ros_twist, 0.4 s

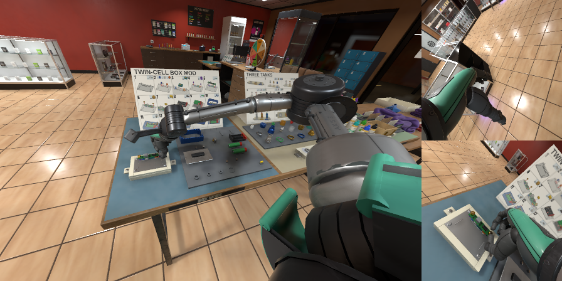R 534 -194 36, 5 1 -100, 100 -4 5, 3, tips 19 33 106, 19 60 108, 6 44 73, -10 40 65, -22 40 59. L 477 360 297, 0 0 -100, -85 -53 0, 96, tips 15 12 123, 21 -106 124, 4 -106 125, -13 -107 122, -28 -104 102. Base. Head -40 30. Camera 130 -58 400, 59 -56 -59, -64 -76 9

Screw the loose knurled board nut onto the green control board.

right_twist: {linear: {x: 0.000, y: 0.000, z: 0.000}, angular: {x: 0.00, y: 0.00, z: 0.00}}
right_gripper: {position: 0.000}
right_thumb: {thumb_x: -0.015, thumb_y: 0.011, thumb_z: 0.000}
right_index: {index_x: 0.010, index_y: -0.015, index_z: -0.001}
right_middle: {middle_x: 0.000, middle_y: 0.000, middle_z: 0.000}
right_ring: {ring_x: 0.000, ring_y: 0.000, ring_z: 0.000}
right_little: {little_x: 0.000, little_y: 0.000, little_z: 0.000}
left_twist: {linear: {x: 0.000, y: 0.000, z: 0.000}, angular: {x: 0.00, y: 0.00, z: 0.00}}
left_gripper: {position: 0.096}
left_thumb: {thumb_x: 0.000, thumb_y: 0.000, thumb_z: 0.000}
left_index: {index_x: 0.000, index_y: 0.000, index_z: 0.000}
left_middle: {middle_x: 0.000, middle_y: 0.000, middle_z: 0.000}
left_ring: {ring_x: 0.000, ring_y: 0.000, ring_z: 0.000}
left_little: {little_x: 0.000, little_y: 0.000, little_z: 0.000}
cmd_vel: {linear: {x: 0.000, y: 0.000}, angular: {z: 0.000}}
head: {pan: 0.00, tilt: 0.00}
